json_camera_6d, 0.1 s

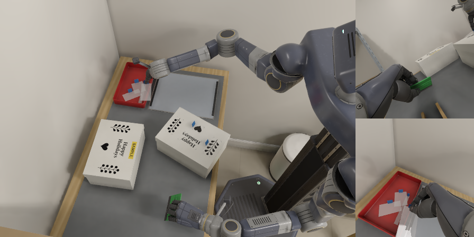R -148 -181 1406, -39 54 74, 14 -76 63, 0, tips 15 41 125, 16 53 126, 7 44 68, -10 41 61, -21 40 55. L -12 333 1113, -53 13 84, 75 54 39, 1, tips 15 -38 124, 21 -53 125, 4 -54 125, -12 -54 120, -27 -53 109. Base. Camera 1209, 1 -55 -84
{"right": {"position": [-0.148, -0.181, 1.406], "rotation": [-0.909, -0.354, -0.221, 0.144, -0.764, 0.629], "gripper": 0.000, "thumb": [0.015, 0.041, 0.125], "index": [0.016, 0.053, 0.126], "middle": [0.007, 0.044, 0.068], "ring": [-0.010, 0.041, 0.061], "little": [-0.021, 0.040, 0.055]}, "left": {"position": [-0.012, 0.333, 1.113], "rotation": [0.400, -0.834, 0.380, 0.746, 0.537, 0.393], "gripper": 0.001, "thumb": [0.015, -0.038, 0.124], "index": [0.021, -0.053, 0.125], "middle": [0.004, -0.054, 0.125], "ring": [-0.012, -0.054, 0.120], "little": [-0.027, -0.053, 0.109]}, "base": [0.000, 0.000, 0.000]}

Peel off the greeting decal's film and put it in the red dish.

{"right": {"position": [-0.170, -0.196, 1.450], "rotation": [-0.875, -0.456, -0.162, 0.270, -0.739, 0.617], "gripper": 0.000, "thumb": [0.016, 0.046, 0.124], "index": [0.018, 0.048, 0.125], "middle": [0.007, 0.044, 0.068], "ring": [-0.010, 0.041, 0.062], "little": [-0.021, 0.040, 0.055]}, "left": {"position": [-0.012, 0.334, 1.113], "rotation": [0.400, -0.834, 0.380, 0.746, 0.537, 0.393], "gripper": 0.000, "thumb": [0.016, -0.053, 0.119], "index": [0.020, -0.043, 0.121], "middle": [0.004, -0.051, 0.123], "ring": [-0.011, -0.052, 0.119], "little": [-0.027, -0.053, 0.109]}, "base": [0.000, 0.000, 0.000]}
